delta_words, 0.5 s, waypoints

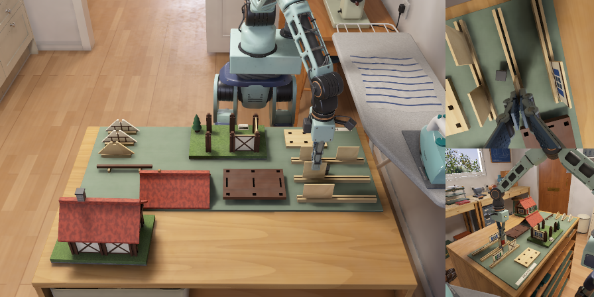R 285 985 1061, 2 100 -2, -2 -2 -100, 3. Base. Camera 1069, 0 66 75, 100 0 0

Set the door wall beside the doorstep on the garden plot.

R left 45 up 75 away 47 tipaway 0 close 3 B500500500
